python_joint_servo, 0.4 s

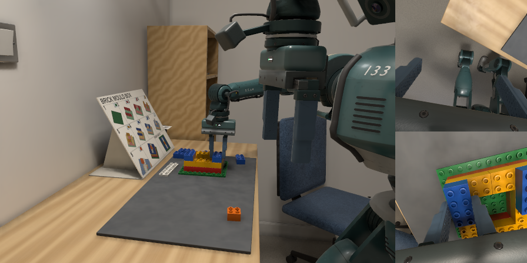R joints 61 89 -68 119 -94 84 -47, 343 -412 73, 0 -1 -100, 97 -23 1, 30. L joints 128 57 -101 120 118 -98 62, 350 226 272, 0 0 -100, 0 -100 0, 110. Torso joints 322. Base. Camera 499 632 368, -8 -98 -20, -100 8 2
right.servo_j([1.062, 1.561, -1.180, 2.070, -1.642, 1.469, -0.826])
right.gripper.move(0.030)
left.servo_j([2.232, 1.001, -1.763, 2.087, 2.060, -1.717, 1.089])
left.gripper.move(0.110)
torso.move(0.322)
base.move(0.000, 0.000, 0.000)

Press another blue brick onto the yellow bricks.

right.gripper.move(0.042)
